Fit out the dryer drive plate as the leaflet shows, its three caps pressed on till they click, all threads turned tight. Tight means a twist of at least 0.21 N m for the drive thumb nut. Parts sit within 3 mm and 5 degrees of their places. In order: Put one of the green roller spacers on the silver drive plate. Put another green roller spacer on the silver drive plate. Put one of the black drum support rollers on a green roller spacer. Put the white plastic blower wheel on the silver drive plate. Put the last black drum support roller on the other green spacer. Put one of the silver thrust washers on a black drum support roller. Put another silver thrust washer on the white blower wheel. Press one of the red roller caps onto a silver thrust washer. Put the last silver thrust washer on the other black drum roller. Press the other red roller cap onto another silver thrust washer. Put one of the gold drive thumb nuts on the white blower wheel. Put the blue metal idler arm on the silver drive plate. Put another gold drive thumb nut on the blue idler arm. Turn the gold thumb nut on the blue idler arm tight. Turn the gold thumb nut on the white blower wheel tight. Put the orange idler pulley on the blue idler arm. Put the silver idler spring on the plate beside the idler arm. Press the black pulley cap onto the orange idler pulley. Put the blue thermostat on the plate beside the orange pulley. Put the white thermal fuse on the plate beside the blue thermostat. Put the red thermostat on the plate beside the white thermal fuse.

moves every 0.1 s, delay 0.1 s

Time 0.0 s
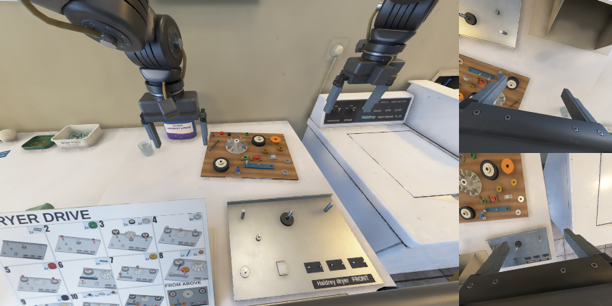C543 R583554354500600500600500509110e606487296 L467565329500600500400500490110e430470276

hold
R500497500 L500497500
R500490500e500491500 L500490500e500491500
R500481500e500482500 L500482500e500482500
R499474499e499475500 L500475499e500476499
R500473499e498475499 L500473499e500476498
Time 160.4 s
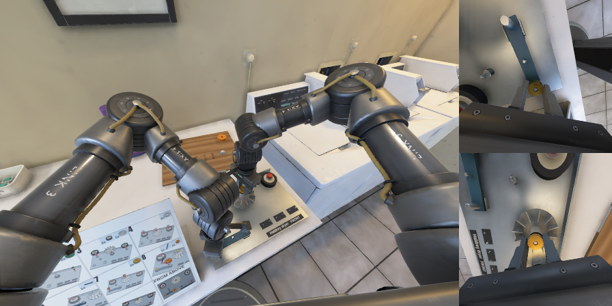C543 R512635338500600500442500581029e565535336 L489645291500600500477500403029e448546324

R501500500500558500500 L499500500501557500500
R501500500500558500500e504507501 L499500500500558500500
R501500500500558500500 L499500500500559500500
R501500499500557500500 L499500500501558500500
R501500499500557500500 L499500500501557500500e503496499
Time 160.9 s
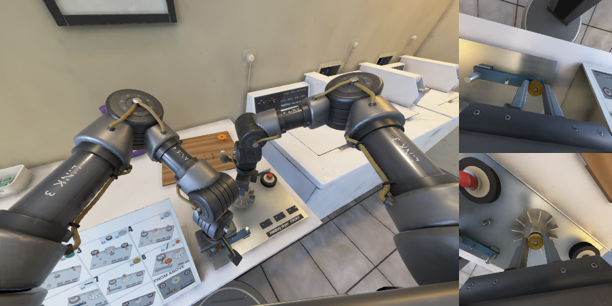C543 R512635339500600500527500596029e567539337 L489645291500600500410500456029e448544324

R501500499500556500500 L499500500501556500500
R501500499499546500500e501504500 L499500500500547500500
R501500499499534500510 L499500500500535500510
R501500499500519500509 L499500500500520500508
hold
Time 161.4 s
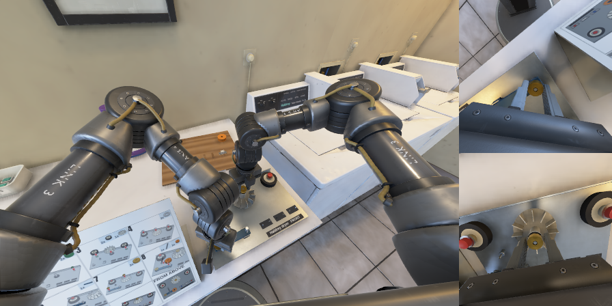C543 R513635339500600500591500541039e568542337 L489645291500600500409500541030e449543324

R499500499500501500500 L500500500500502500500
hold
L500500499
R500500500
hold
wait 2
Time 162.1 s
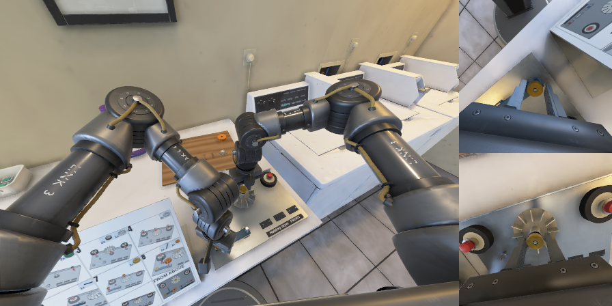C543 R512635338500600500592500539038e568543337 L489645291500600500410500544037e449543324

hold
hold
R499500500
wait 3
R500500500500483500500 L500500500500483500500
R500500500500465500500 L500500500500464500500
R500500500500451500500 L500500500500451500500e500500500
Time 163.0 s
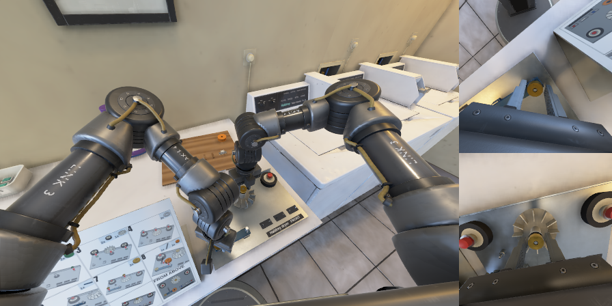C543 R512635339500600500586500551038e568543337 L489645291500600500405500531037e449543324

R500499500500445500500 L500500500500446500500
R500499500500443500500e497489499 L500500500500443500500
R500500499500443500500 L500500500500442500500
R500500499500443500500 L500499500500442500500
R500500500500443500500e495489498 L500500500500443500500
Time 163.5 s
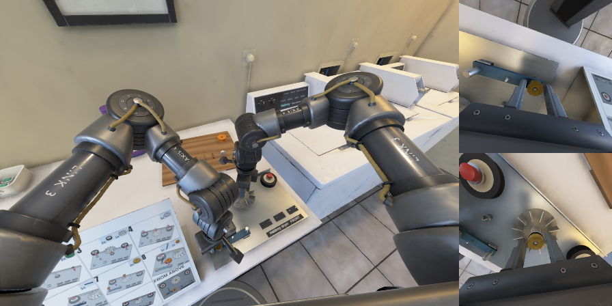C543 R512635338500600500509500600038e567539337 L489645291500600500419500441037e448544324

R500500500501442500500 L500500500500443500500
R500500500501442500500 L500500499500442500500e500502500
R500499500500443500500 L500499499500443500500
R500499500500442500500 L500500500500442500500
R500499500500442500500e495490498 L500500500500442500500
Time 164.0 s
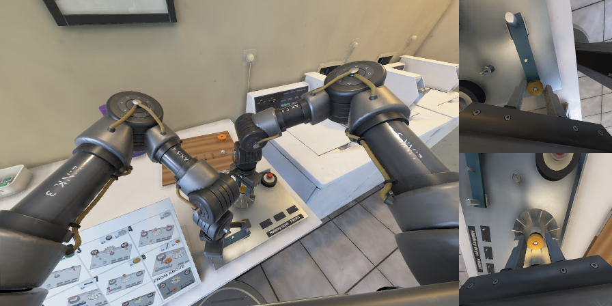C543 R512635339500600500422500563038e565534336 L489645291500600500504500400037e448545324

R500500500500443500500 L500500500500443500500
R500500500500443500500 L500500500500443500500e500501500
R500500500501443500500 L500500500500443500500
R500500500500443500500e493488497 L500500500500443500500
R500500499500444500500 L500500499500444500500
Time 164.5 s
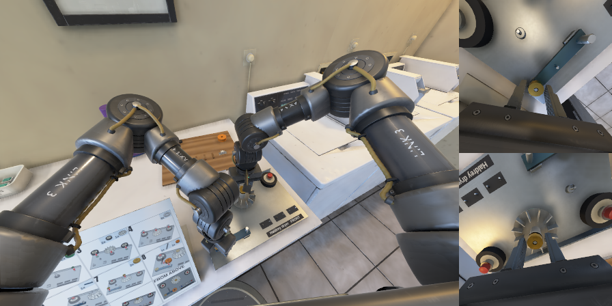C543 R512635339500600500405500470038e562530335 L489645292500600500585500448037e447547324

R500499500500454500500 L500500499500454500500
R500500499500465500483 L500500500500465500484
R500500500500481500500 L500500500500481500500
hold
L499500500500499501500
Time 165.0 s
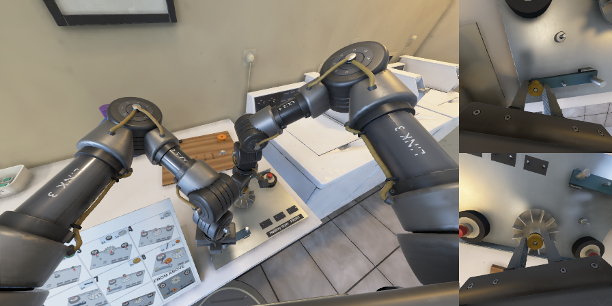C543 R512635339500600500439500421028e560526334 L489645291501600500600499507029e446548324

hold
hold
R500500500500503500500 L499500500500503500490
R500500500500517500490 L499500500500518500500e502497499
R500500500500534500500 L499500500500534500500
R500500500500548500500e505506502 L499500500500548500500
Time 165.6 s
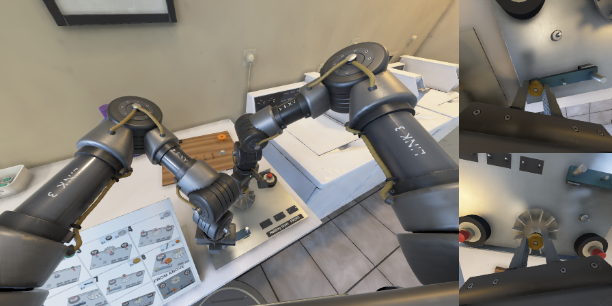C543 R512635339500600500429500430028e560526334 L489645291500600500600500492028e447548324

R500500500500555500500 L499500500500555500500
R499500500500557500500 L499500500500558500500
R499500500500557500500 L499500500500558500500e503494499
R499500500500557500500 L499500500500558500500
R500500500500558500500e505508502 L499500500500559500500
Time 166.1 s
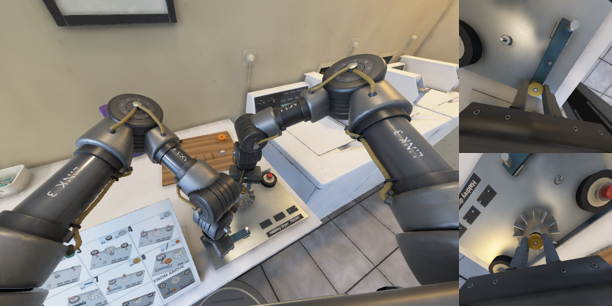C543 R512635339500600500400500506027e563531335 L489645291500600500562500421027e447547324

R500500500500558500500 L499500500500558500500
R500500500500558500500 L499500500500557500500
R500500500500557500500 L499500500500557500500
R500500500500557500500e503507501 L499500500500558500500
R500500500500557500500 L499500500500558500500
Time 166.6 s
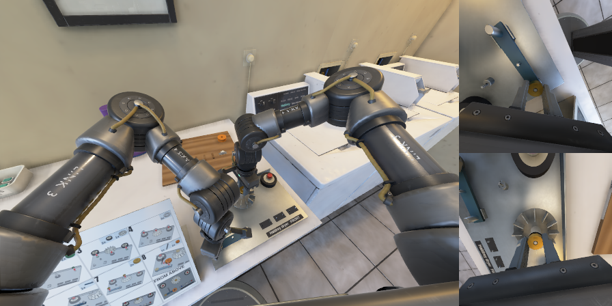C543 R512636339500600500450500587027e565537336 L489646291500600500468500405027e448545324

R500500500500558500500 L499500500500558500500
R500500500500558500500 L499500500500558500500e502497499
R500500500500557501500 L499500500500558500500
R500500500500557500500e504507501 L499500500500558500500
R500500500500556500500 L499500500500556500500
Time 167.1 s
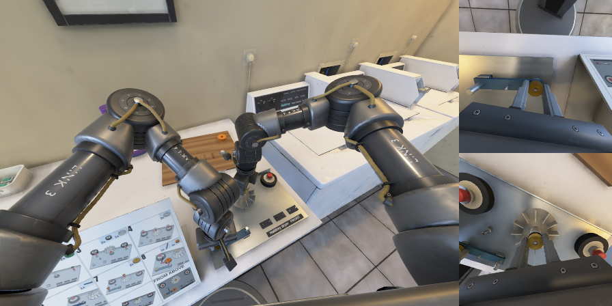C543 R512635339500600500544500590027e567541337 L489645291500600500403500475027e449544324

R500500500500547500500 L499500500500547500500
R500500500500535500510 L499500500500535500510e502497499
R500500500500519500500 L499500500500519500500
L500500500500508500500
hold
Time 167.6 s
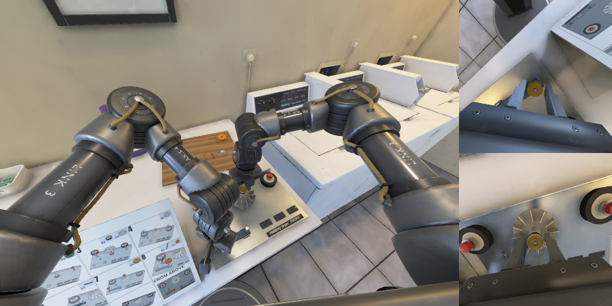C543 R512635339500600500592500539037e568544337 L489645291500600500410500544037e450543323

R499500499500500500500
hold
hold
R500499500
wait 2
R500500500500483500500 L500500500500482500500
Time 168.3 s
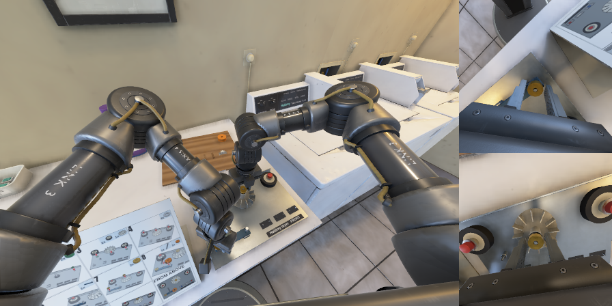C543 R512635339500600500592500539037e568544337 L489645291500600500410500544037e450543323

R500500500500464500500e497492499 L500500500500464500500
R500500500500450500500 L499500500500451500500
R500500500500445500500 L499500500500446500500
R500500499500444500500 L500499499500443500500e500501500
R500500499500443500500 L501500499500442500500
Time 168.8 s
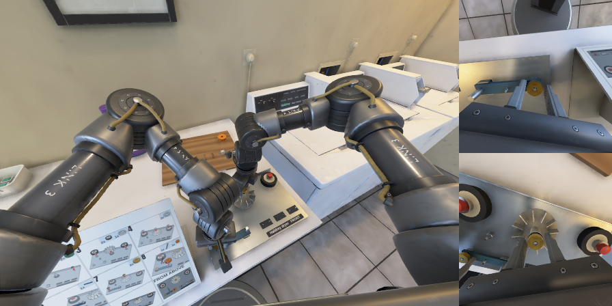C543 R512635339500600500547500588037e568541337 L489645291500600500403500477037e449544324

R500500500500442500500e496489499 L501500500500442500500
R500500500500442500500 L500500500500442500500
R499499500500443500500 L499499500501443500500
R499500500500443500500e496490498 L499500500501443500500e500501501
R500500500501443500500 L500500500500443500500
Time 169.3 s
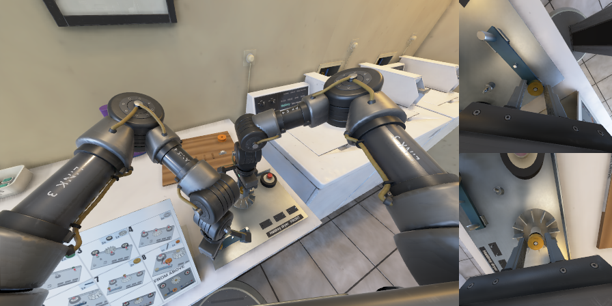C543 R512636338500600500452500588037e566537336 L489646291500600500465500406037e448546324

R500499500501443500500 L500500500500443500500
R500499499500442500500e495489498 L500500500500442500500
R500499500500442500500 L500500500500442500500
R500500500500442500500 L500500500500442500500e500500500
R500500500500443500500 L500500499500443500500
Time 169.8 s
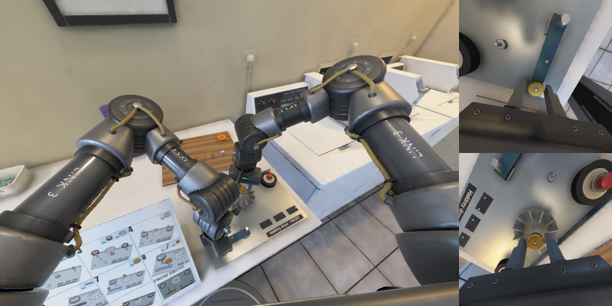C543 R512636338500600500400500508037e563532335 L489646291500600500559500419037e447547324

R500500500500443500500 L500500500500443500500
R501500500500445500500e494490497 L500500499500445500500
R500500500500453500500 L500500500500453500500
R500499500500465500484 L500500500500466500484
R500500499500480500500 L500500500500480500500
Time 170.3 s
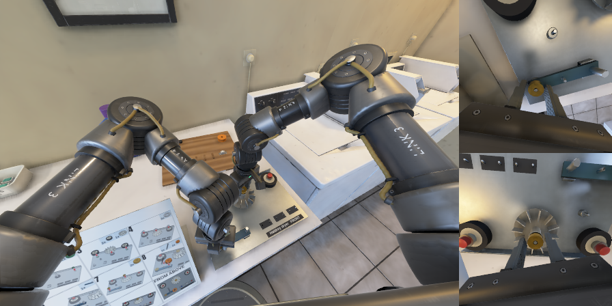C543 R512636339500600500431500428037e560527334 L489646291500600500600500495037e447548324

hold
hold
hold
hold
R500500500500503500500 L499500500500503501500
R500500500500518500490 L499500500500518501490
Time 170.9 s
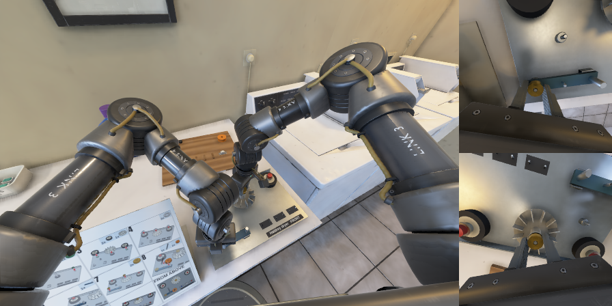C543 R512636339500600500440500420029e560527334 L489646291501600500600499507029e446549324

R500500500500535500500e503504501 L499500500500535501500
R500500500500548501500 L499500500501548500500
R500500500500554500500 L499500500501554500500e504493499
R500500500500557500500 L499500500500557500500
R500500500500557500500 L499500500500558501500
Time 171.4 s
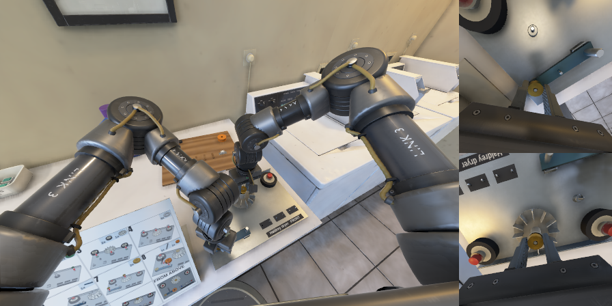C543 R512635339500600500405500468029e562529335 L489646291501600500587500450029e447547324

R499500500500557500500e504508502 L499500500500558501500
R499500500500558500500 L499500500500558500500
R500500500500558500500 L499500500501558500500
R500500500500557500500 L499500500501557500500
R500500500500558500500e505509502 L499500500500558500500e502495499
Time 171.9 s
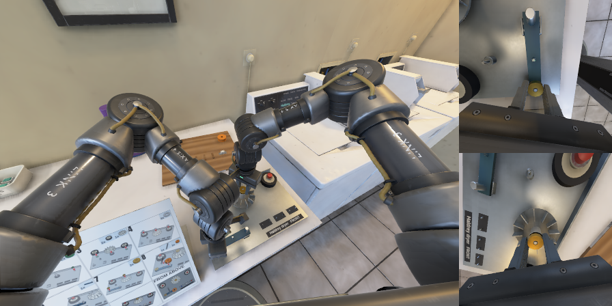C543 R512635339500600500415500553029e564534336 L489646291500600500516500401029e447546324

R500500500500558500500 L499500500500557500500
R500500500500557500500 L499500500500557500500
R500500500500557501500e505509501 L499500500500557500500
R500500500500558501500 L499500500500558500500
R500500500500558500500 L499500500500558500500
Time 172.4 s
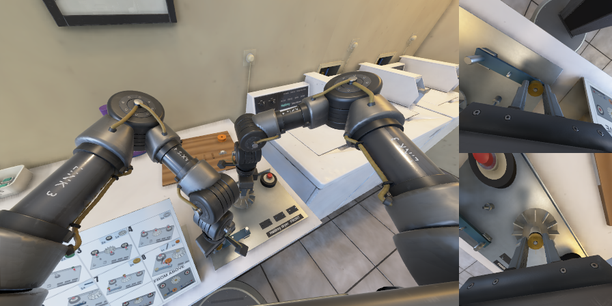C543 R512636339500600500496500600029e567539337 L489646291500600500427500432029e448545324

R500500500500557500500 L499500500500558500500
R500500500500556500500e502507501 L499500500500556500500e502495499
R500500500500547500500 L499500500500547500500
R500500500500535500510 L499500500500535500510
R500500500500519500509 L499500500500519500508
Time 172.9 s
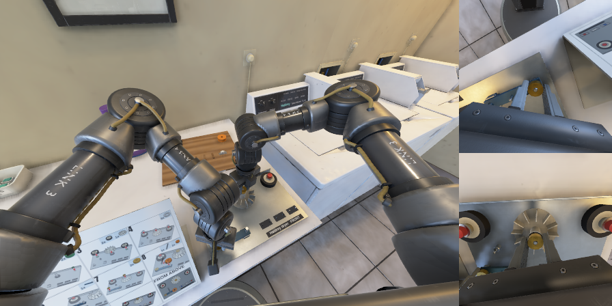C543 R512636339500600500584500554029e568543337 L489646291500600500404500528029e449543324

hold
R499500499500501500500 L500500500500501500500
hold
hold
hold
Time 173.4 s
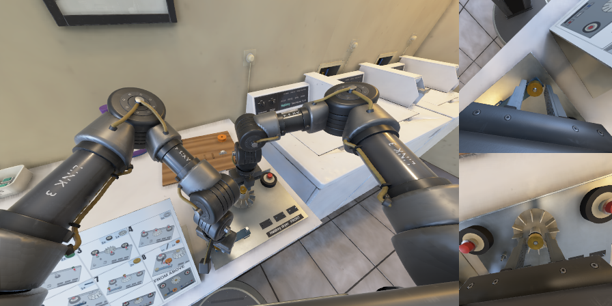C543 R512636339500600500592500538038e568544337 L489646291500600500410500544037e450543323

R500500500500482500500 L500499500500482500500
R500500500500464500500 L500500500500464500500
R500500500500451500500e497490499 L499500499500451500500
R499500500500446500500 L500500499501446500500
R500499500500443500500 L500500500501443500500e501499500
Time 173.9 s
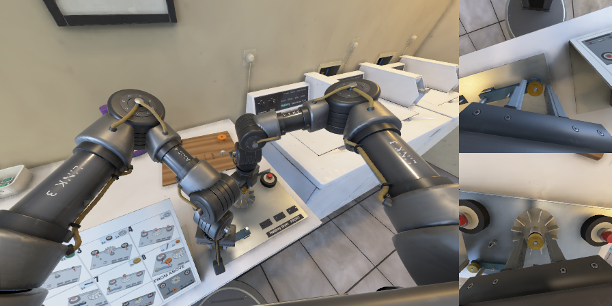C543 R512636339500600500563500577038e568543337 L489646291500600500400500497037e449544324

R500499500500442500500 L500500500500442500500
R500500499500442500500 L500500500500442500500
R500500500500443500500e494489498 L500500499500443499500
R500500500500442500500 L500500500500442499500
R500499500501442500500 L500499500500442500500
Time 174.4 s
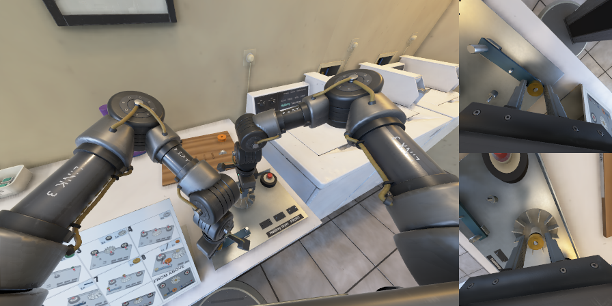C543 R512636338500600500480500598038e566538337 L489646291500600500439500421037e448545324

R500499500501443500500 L500499500500443501500
R500500500500443500500e494490498 L500500500500443500500e501500500
R501500500500443500500 L500500500500443500500
R499500500500442500500 L500500500500442500500
R499500500500443500500 L500500500500443500500
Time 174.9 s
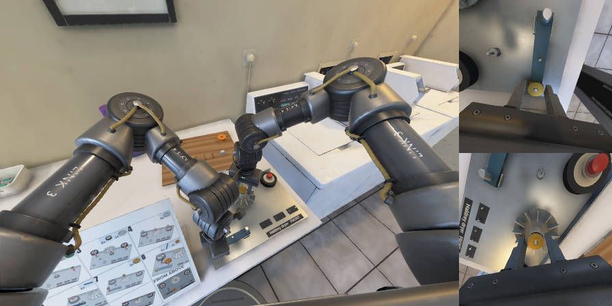C543 R512635339500600500407500537038e564533336 L489645291500600500533500406037e448546324

R500500500501442500500e492488497 L500500500500442500500
R500499500501443500500 L500500500500442500500
R500500499500445500500 L500500499500445500500
R500500499500454500500 L500500499500454500500
R500500500500465500462 L500500500500465500463e502500499
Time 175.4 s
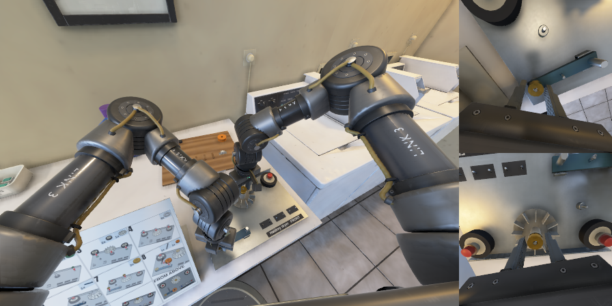C543 R512636339500600500422500437038e561528335 L489646291500600500598500483037e447548324

R500500500500481500500 L500500500500481501500
R500500500500492500500
L499500500500499500500
R500499499500502500500 L499500500500503500500
R500499499500515500500 L499500500500517500500
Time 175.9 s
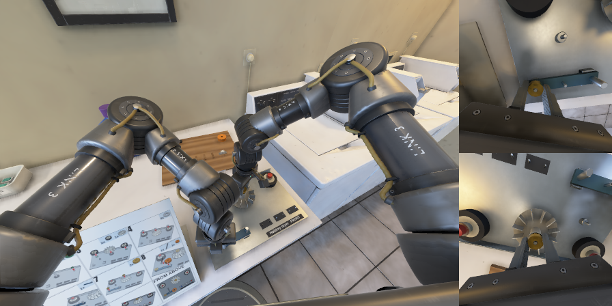C543 R512635339500600500440500420027e560527334 L489645291500600500600500507028e447548324

R500499499500529500500 L499500500500533500500
R500500499500540500500e503505502 L499500499500546500500
R500500499500545500500 L499500499500553500500
R500500499500547500500 L499500499500556500500
R500500499500548500500 L499500499500557500500e503495499
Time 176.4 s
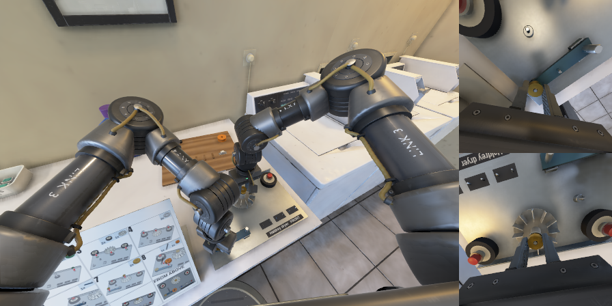C543 R512636339500600500406500465027e561529335 L489646291500600500583500445027e447548324

R500500499500548500500 L499500499500557500500
R500500499500547500500e505507502 L499500499500557500500
R500500499500547500500 L499500500500557500500
R499500499500546500500 L499500500500554500500
R499500499500539501500 L498500500500545500500
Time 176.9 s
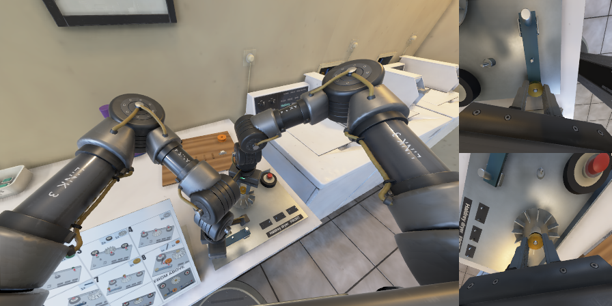C543 R512636339500600500410500544027e564533336 L489646291500600500502500400027e448546324

R499500499500528501500e502502500 L498500500500534500500
R499500499500516500500 L499500500500520500500
hold
hold
hold
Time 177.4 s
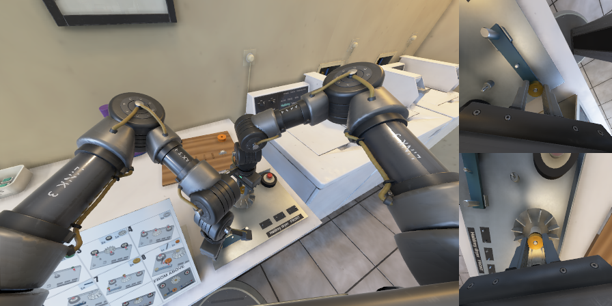C543 R512636339500600500431500572027e564535336 L489646291500600500463500407027e448546324

R499500499500506500500 L499500500500507500500
R499500499500513500500 L499500500500514500500
R499500499500517500500 L499500500500518500500
R499499499500517501500 L499500500500518500500
R499499499500518501500 L499500500500518500500
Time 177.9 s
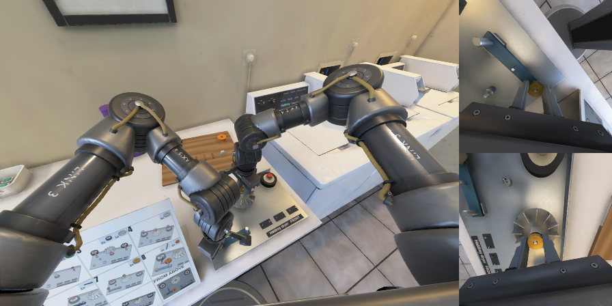C543 R512636339500600500445500583027e565536336 L489646291500600500447500415027e448546324

R499499499500518500500 L499500500500518500500e500497500
R499499500500517500500 L499500500500518500500
R499499500500517500500 L499500500500518500500
R499499500500517500500 L499500500500518500500
R499499500500518501500 L499500500500519500500
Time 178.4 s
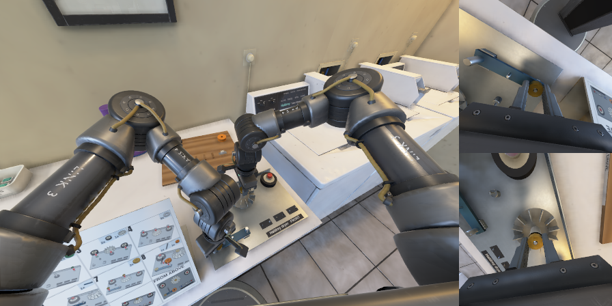C543 R512636339500600500472500596027e566537336 L489646291500600500424500435027e449545324

R499499500500518500500 L499500500500519500500
R499499500500517500500 L499500500500517500500
R499499500500513500500 L499500500500513500500
R499500500500497500500 L499500500500497500500
hold
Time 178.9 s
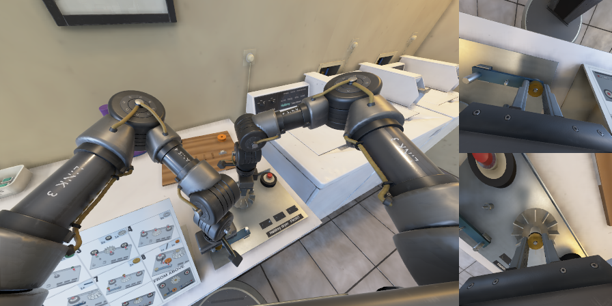C543 R512636339500600500496500600027e566539337 L489646291500600500410500456027e449545324

hold
hold
hold
L499500500500506500500
L499500500500513500500
L499500500500518500500
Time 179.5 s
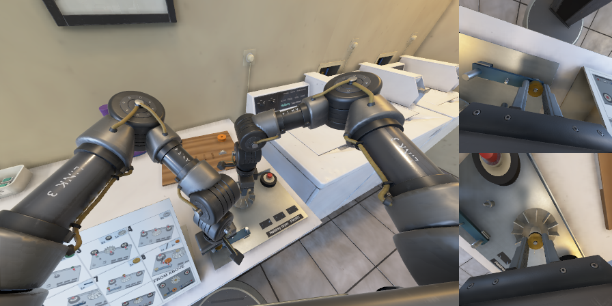C543 R512636339500600500490500600027e566539337 L489646291500600500413500451027e449545324

R499500500500500500500 L499500500500498500500
hold
hold
hold
hold
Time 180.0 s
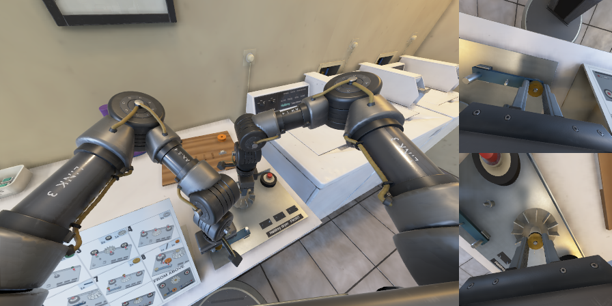C543 R512636339500600500490500600027e566539337 L489646291500600500410500456027e448545324

R499500500500507500500 L499500500500510500500
R499500500500513500500 L499500500500518500500
R499500500500512500500 L499500500500516500500
L499500500500508500500
hold
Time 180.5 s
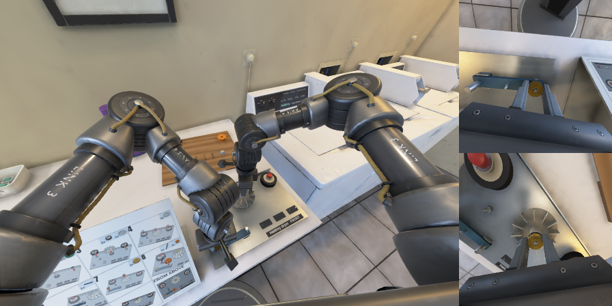C543 R512636339500600500502500600027e566540337 L489646291500600500404500471027e448545324

hold
R499500500500501500512 L499500500500502500512
hold
hold
hold
R501498500 L500498500500500500528
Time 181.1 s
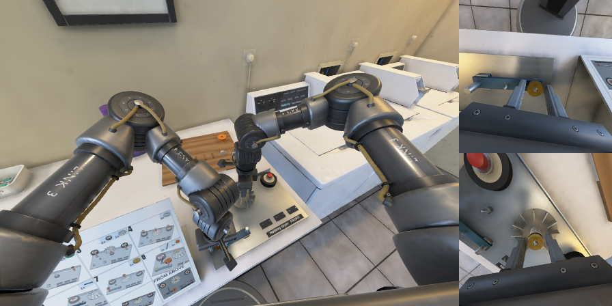C543 R512636339500600500503500600039e567540337 L489646291500600500404500472039e448545324

R501486499 L501487500
R501473500 L500474504500496500500
R500468500500500501500 L497466520500482500500
R499472499 L493464537500466500500
R499482499 L487468551500456500500e459470497
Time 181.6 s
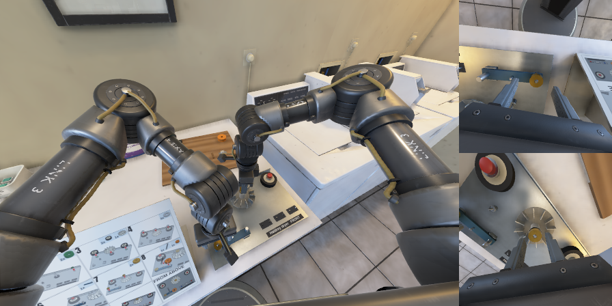C543 R512628339500600500503500600039e568534336 L488638294500600500407500464067e445538323

R499493501 L480475555500454500500e457477496
L471482556500453500500
L465486553500453500500
L460489549500454500500
L456490547500453500500
